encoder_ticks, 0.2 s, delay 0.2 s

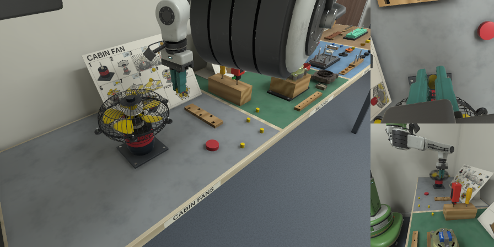R joints 77 85 -97 102 -96 84 -69, 734 -181 179, 0 0 -100, -100 -9 0, 13. Torso joints 517. Base. Camera 175 215 531, 65 -48 -59, -63 -78 -7
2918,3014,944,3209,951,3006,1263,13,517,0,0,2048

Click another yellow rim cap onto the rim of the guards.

2854,3014,960,3213,954,3022,1384,0,518,0,0,2048
